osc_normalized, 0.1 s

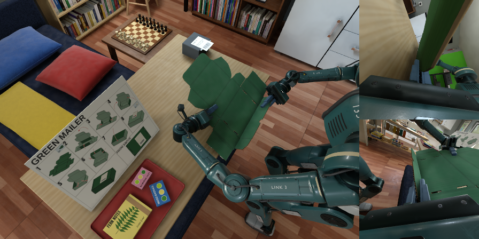R 345 -128 828, 20 95 -23, 81 -2 59, 7. L 522 62 896, -19 -97 -14, -52 -2 86, 3. Base. Camera 322 618 1704, 30 -44 -85, -82 -57 0

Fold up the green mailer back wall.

[0.000, 0.000, 0.003, 0.000, 0.003, 0.003, 1.00, 0.000, 0.000, 0.000, 0.000, -0.011, 0.002, 0.99, 0.000, 0.000, 0.000]
